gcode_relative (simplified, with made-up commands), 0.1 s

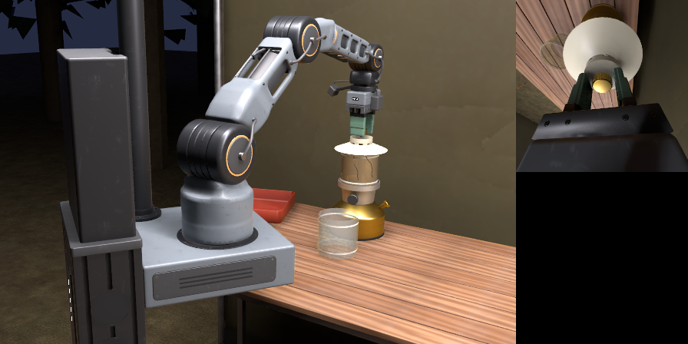R 554 299 285, -1 0 -100, 83 56 -1, 38. Base. Camera -268 -1052 588, 35 90 -26, 93 -36 1

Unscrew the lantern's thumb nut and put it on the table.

G91 G1 X0.0 Y0.3 Z0.3 A0.0 B0.1 C-10.2 S0.0
